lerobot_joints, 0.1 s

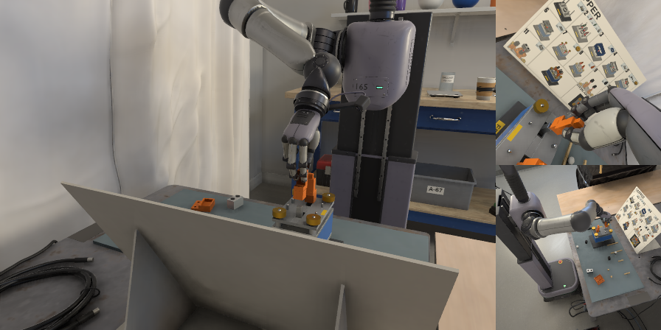R joints 116 32 53 114 60 60 -82, 511 -48 932, 0 -1 -100, 100 -9 0, 7, tips 12 29 105, 20 48 106, 6 50 105, -8 36 47. Torso joints 774. Base. Camera 1098 141 1146, -85 -43 -31, -45 89 0
{"j1.pos": 116.1, "j2.pos": 31.7, "j3.pos": 53.2, "j4.pos": 113.5, "j5.pos": 60.5, "j6.pos": 60.4, "j7.pos": -82.2, "grip.pos": 9, "thumb_x.pos": 12.2, "thumb_y.pos": 29.0, "thumb_z.pos": 104.5, "index_x.pos": 20.5, "index_y.pos": 48.2, "index_z.pos": 105.6, "middle_x.pos": 5.6, "middle_y.pos": 49.7, "middle_z.pos": 105.0, "ring_x.pos": -8.4, "ring_y.pos": 35.7, "ring_z.pos": 46.6, "t1.pos": 774.1, "forward.pos": 0.0, "left.pos": 0.0, "turn_left.pos": 0.0}

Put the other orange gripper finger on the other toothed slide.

{"j1.pos": 115.1, "j2.pos": 32.1, "j3.pos": 52.6, "j4.pos": 113.3, "j5.pos": 59.2, "j6.pos": 58.0, "j7.pos": -83.7, "grip.pos": 0, "thumb_x.pos": 14.1, "thumb_y.pos": 42.2, "thumb_z.pos": 100.0, "index_x.pos": 19.0, "index_y.pos": 41.8, "index_z.pos": 103.2, "middle_x.pos": 4.9, "middle_y.pos": 45.6, "middle_z.pos": 103.0, "ring_x.pos": -8.4, "ring_y.pos": 35.7, "ring_z.pos": 46.5, "t1.pos": 774.2, "forward.pos": 0.0, "left.pos": 0.1, "turn_left.pos": 0.0}
